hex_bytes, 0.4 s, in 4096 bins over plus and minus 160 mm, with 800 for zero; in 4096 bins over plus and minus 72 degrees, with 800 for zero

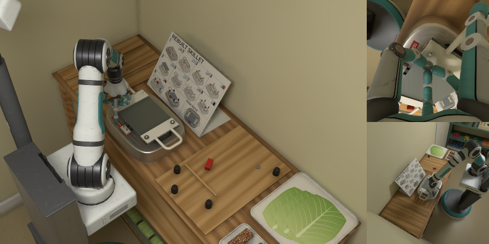R -234 1431 1350, 0 100 0, 95 0 33, 16, tips 0 -16 132, 98 -32 141, 9 12 132, -9 12 132, -94 -31 142. Base. Camera 1556, 3 75 66, 100 -4 0

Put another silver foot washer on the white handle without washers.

8597E58A9800800800FE2800800800800800800800800800800800800800800800800800800
